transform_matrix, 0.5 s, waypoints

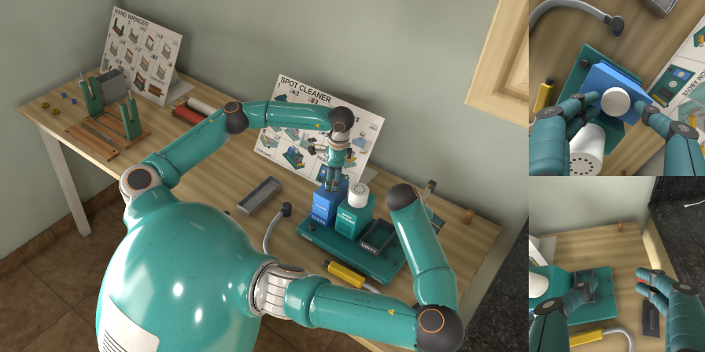R 491 -364 251, 64 -8 -77, -12 -99 0, 51, tips 0 -35 145, 12 34 146, -12 34 146. L 538 -66 169, 2 1 -100, 87 49 2, 48, tips 0 33 146, 12 -32 147, -12 -32 147. Base. Camera -437 -585 1219, 56 45 -69, 63 -78 0
right matrix: 0.762 -0.119 0.637 0.491 -0.091 -0.993 -0.076 -0.364 0.642 -0.001 -0.767 0.251; gripper: 0.051; thumb: 0.000 -0.035 0.145; index: 0.012 0.034 0.146; middle: -0.012 0.034 0.146
left matrix: -0.487 0.873 0.018 0.538 0.873 0.487 0.007 -0.066 -0.003 0.019 -1.000 0.169; gripper: 0.048; thumb: 0.000 0.033 0.146; index: 0.012 -0.032 0.147; middle: -0.012 -0.032 0.147
base: 0.000 0.000 0.000

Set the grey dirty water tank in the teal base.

right gripper: 0.052; thumb: 0.000 -0.035 0.146
left matrix: -0.568 0.823 0.017 0.538 0.823 0.568 0.009 -0.067 -0.003 0.019 -1.000 0.162; gripper: 0.047; thumb: 0.000 0.031 0.146; index: 0.012 -0.030 0.147; middle: -0.012 -0.030 0.147
